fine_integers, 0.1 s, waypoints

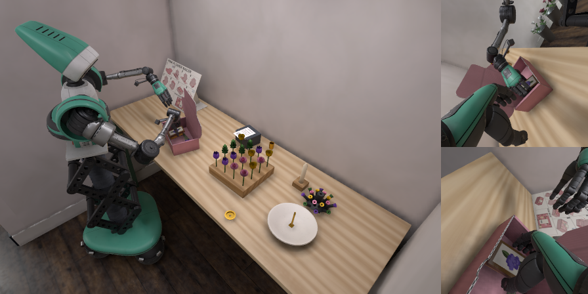R 460 79 44, 17 0 -99, -1 100 0, 68, tips 15 5 124, 21 88 126, 4 88 125, -13 89 122, -27 87 110. L 448 237 168, 35 -7 -93, -4 99 -9, 68, tips 15 -5 124, 21 -88 126, 4 -88 125, -12 -88 121, -26 -87 110. Base. Camera 212 -1274 1026, 29 71 -64, 92 -38 -1
46015,7888,4405,-201,29719,-6,6816,1451,501,12435,2135,8820,12559,388,8813,12512,-1264,8856,12198,-2691,8722,10972,44754,23710,16796,-815,27812,-1162,6788,1455,-547,12427,2133,-8840,12569,381,-8829,12545,-1195,-8815,12138,-2647,-8684,10979,0,0,0

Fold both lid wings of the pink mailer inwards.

45489,6888,9672,-200,29719,7,9112,1502,-848,12388,2136,10178,12512,387,10269,12515,-1264,10264,12202,-2739,9914,10510,45951,24790,16910,-597,27165,-1105,9063,1504,848,12380,2134,-10198,12524,380,-10236,12548,-1252,-10223,12141,-2753,-10086,10365,-2,17,2
